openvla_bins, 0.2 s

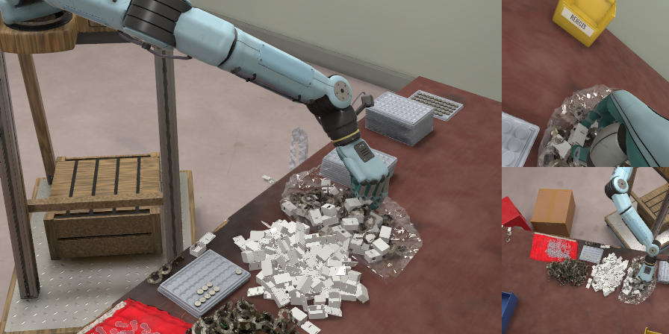R 242 69 1448, -1 82 57, 70 41 -58, 14, tips 15 26 124, 15 65 125, 7 45 63, -10 43 56, -22 42 51. Camera 901, 1 -83 -56

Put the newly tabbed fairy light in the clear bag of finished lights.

128 130 129 128 128 128 1 128 128 128 128 128 128 128 128 128 128 128 128 128 128 128
